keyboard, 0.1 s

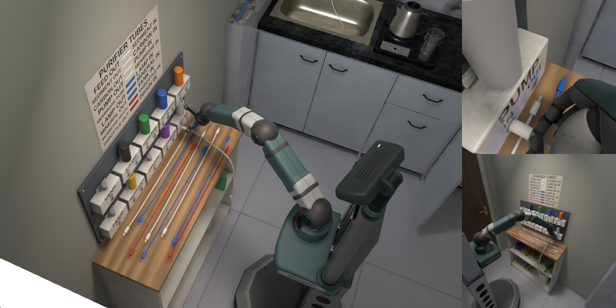R -103 1626 1331, -57 79 -22, 29 45 84, 0, tips 18 38 106, 19 52 107, 6 46 63. Base. Camera 2517, 5 80 60, 100 -6 0

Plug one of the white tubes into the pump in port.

> d4 r2 s1 thumb -1 -8 4 index -2 10 4 middle 0 0 3
